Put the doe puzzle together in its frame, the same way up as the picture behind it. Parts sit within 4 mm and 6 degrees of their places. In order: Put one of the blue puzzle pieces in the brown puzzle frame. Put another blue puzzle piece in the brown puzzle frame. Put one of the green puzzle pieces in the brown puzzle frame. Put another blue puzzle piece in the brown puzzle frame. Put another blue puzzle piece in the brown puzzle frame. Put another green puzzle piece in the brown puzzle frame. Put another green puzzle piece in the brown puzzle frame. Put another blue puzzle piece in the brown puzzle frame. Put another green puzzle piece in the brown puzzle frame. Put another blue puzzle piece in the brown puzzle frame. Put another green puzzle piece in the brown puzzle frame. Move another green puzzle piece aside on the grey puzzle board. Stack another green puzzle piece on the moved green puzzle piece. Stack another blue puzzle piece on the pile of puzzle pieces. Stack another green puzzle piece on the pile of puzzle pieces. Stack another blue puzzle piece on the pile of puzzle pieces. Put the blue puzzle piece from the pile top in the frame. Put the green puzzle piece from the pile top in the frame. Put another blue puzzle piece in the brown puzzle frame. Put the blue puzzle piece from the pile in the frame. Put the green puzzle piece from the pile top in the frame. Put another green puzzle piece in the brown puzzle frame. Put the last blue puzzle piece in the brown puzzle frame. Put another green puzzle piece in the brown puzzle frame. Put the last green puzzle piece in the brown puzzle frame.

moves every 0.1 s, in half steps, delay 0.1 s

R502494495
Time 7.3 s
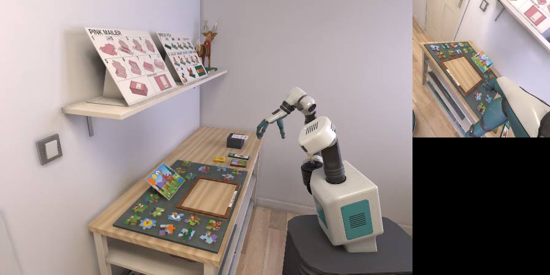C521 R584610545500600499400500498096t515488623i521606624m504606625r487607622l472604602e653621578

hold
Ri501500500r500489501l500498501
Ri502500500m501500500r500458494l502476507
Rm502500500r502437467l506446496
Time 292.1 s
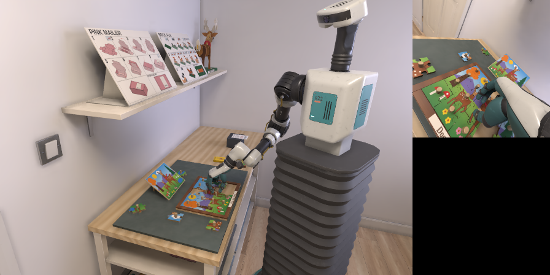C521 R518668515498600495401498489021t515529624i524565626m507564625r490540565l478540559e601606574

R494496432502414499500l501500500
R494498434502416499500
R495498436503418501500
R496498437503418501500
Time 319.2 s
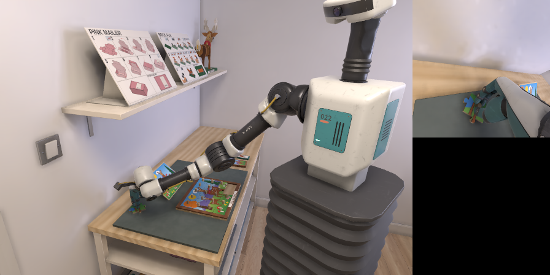C521 R427676497500600500449499586005t515535625i524554626m506556626r490540566l479539559e519606479

Rt500506498r500500497l500500497
Rt500506498i499497499m500496499
Rr500500497
R504492499l500501498
R506472498
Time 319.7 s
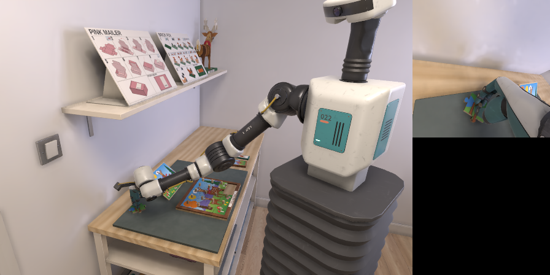C521 R427677497500600500449499586004t515536624i523554625m506556626r491540563l479539556e519606478

R509450496500498500500r499501498l500501498
R524444489500484500500
R543452478500468500500
R559464469500454500500t501507498m500496498r500501499
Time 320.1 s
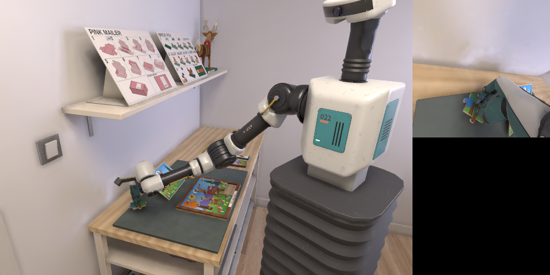C521 R428670496499600501446499584004t515536624i523553625m506556626r490541560l478540554e522606486

R568476464500440500500
R576488459499426498500
R581494455499416498500i500497499
R584494451499410498500
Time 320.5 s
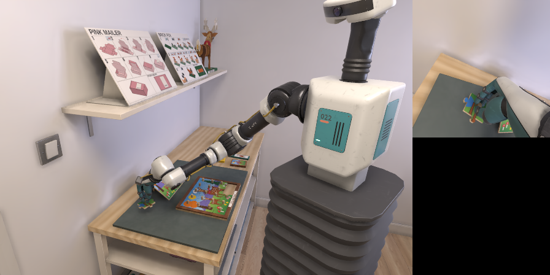C521 R439665491499600501423499563004t515536624i523553625m506556626r490542560l478540554e535600508

R582494452499412498500
R577494454497420499500
R564496461497442499500
R548498469499466498500
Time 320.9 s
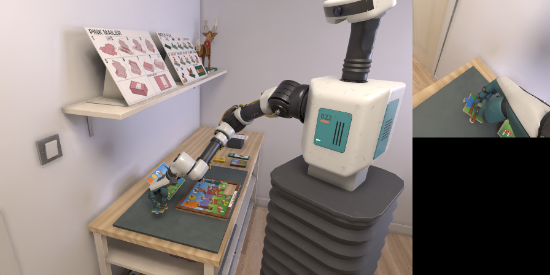C521 R455664482499600501401499510003t515536624i524553625m506556626r490542560l478540554e537579526

R527498481499486498500
hold
Rt499505499m500497499
hold
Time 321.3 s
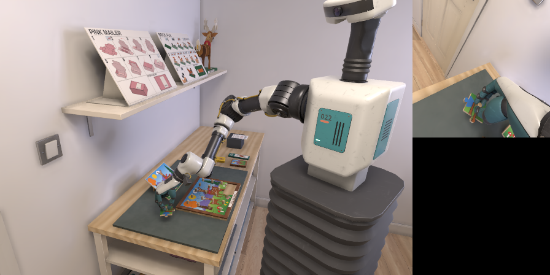C521 R463664477499600500401500489003t515536624i524553625m506556626r490542560l478540554e535571528

hold
Rr500500501l501500501
hold
R499496496
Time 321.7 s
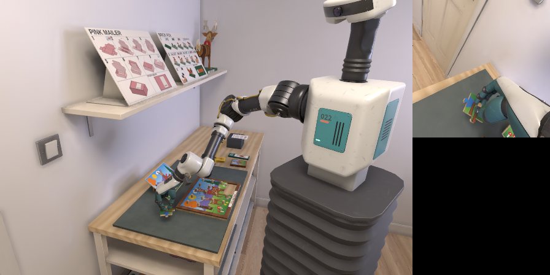C521 R463665478500600500401500489004t515536625i524553625m506557626r490542560l479540554e535571528

hold
hold
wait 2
B497498500
B492495500
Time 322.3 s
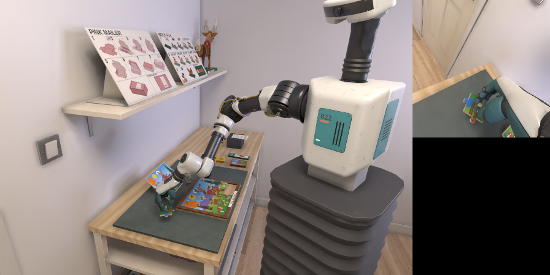C521 R463664477500600500401500489004t515536625i524553625m506557626r490542561l479540555e535571528

B487492500
B483490500
B479487500
B475484500
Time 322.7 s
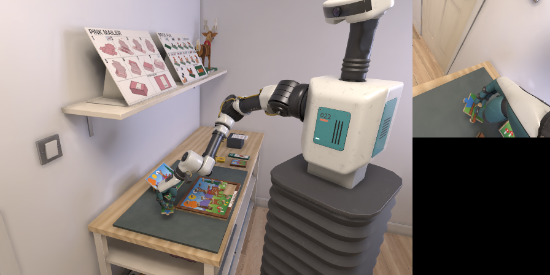C521 R464665482500600500401500489004t515536625i524553625m506557626r490542561l479540555e536571533

Rt501505498m500496498 B472482500
B469481501
B466479501
B463477500
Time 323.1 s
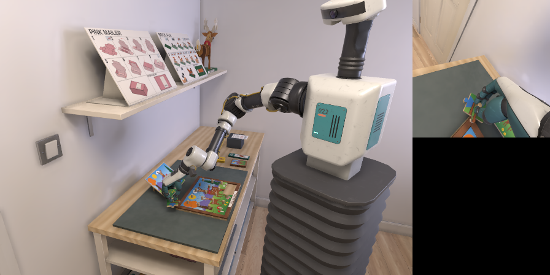C521 R468665495500600500401500489004t515536624i524553625m506556626r490542561l479540555e540571546

B461476500
B460475500
B458474501
B458474500
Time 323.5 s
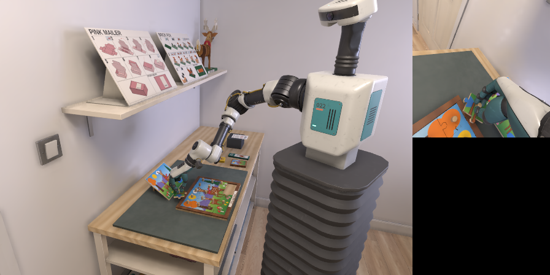C521 R474665513500600500401500489004t515536624i524553625m506556626r490542561l479540555e546571564

B459475500
B460475500
B461476501
B462477501
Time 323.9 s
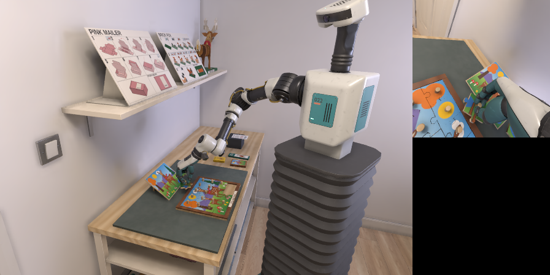C521 R480664532500600500401500489004t515536624i524553625m506556626r490542561l479540555e552571583

B465478500
B467479500
B471481500
B474484500
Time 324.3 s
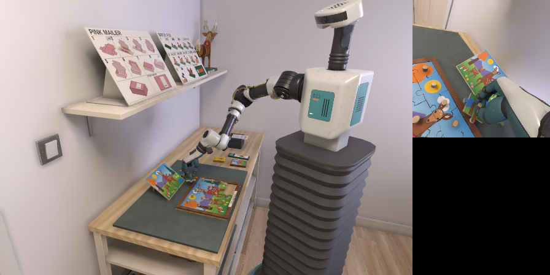C521 R486664549500600500401500489004t515536624i524553625m506556626r490542561l479540555e557571600

B478486500
B481489500
B486492500
B491494500
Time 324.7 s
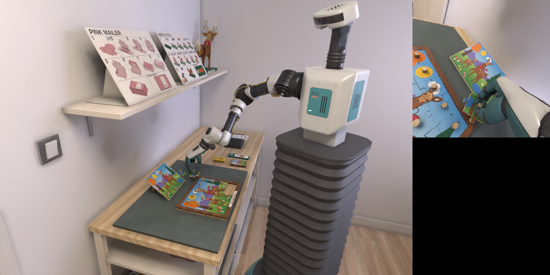C521 R489664560500600500401500489004t515536624i524553625m506556626r490542561l479540555e560571611

B496497500
hold
hold
hold
